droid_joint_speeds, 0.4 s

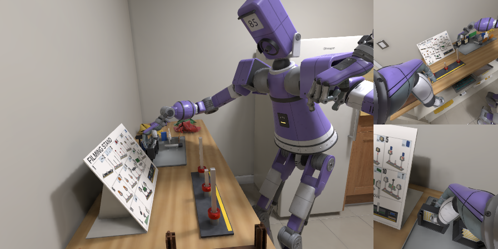R joints 49 57 -22 83 59 -49 40, 582 -408 895, 18 38 -91, 90 -43 0, 5, tips 15 34 124, 15 63 125, 6 44 69, -10 40 61. L joints 18 65 60 135 117 -105 19, 259 294 1163, -13 -22 -97, -86 50 0, 29, tips 15 -16 124, 15 -78 125, 7 -43 74, -10 -40 66. Torso joints 451. Base. Camera 858 626 1283, -43 -87 -25, -89 46 -6

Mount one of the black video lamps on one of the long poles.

[0.00, 0.00, 0.00, 0.01, 0.00, -0.01, 0.01, 1.00, 0.000, 0.000, 0.000, 0.000, 0.000, 0.000, 0.000, 0.000, -0.005, 0.000, 0.002, -0.004, 0.00, 0.00, 0.00, 0.00, 0.00, 0.00, 0.00, 0.69, 0.000, 0.000, 0.000, 0.000, 0.000, 0.000, 0.000, 0.000, 0.000, 0.000, 0.000, 0.000, 0.000, 0.000, 0.000, 0.000]
